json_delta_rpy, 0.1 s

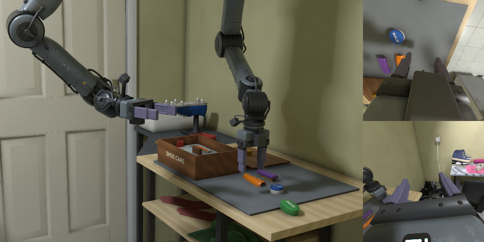R 211 -130 302, 91 42 0, 42 -91 0, 76. L 217 191 101, 0 0 -100, -7 -100 0, 62. Base. Camera 1313 -727 528, -84 50 -20, 51 86 2

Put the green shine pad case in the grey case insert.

{"left": {"position": {"x": 23.1, "y": 2.9, "z": -6.2}, "rotation": {"roll": 0.2, "pitch": -0.1, "yaw": -0.4}}}
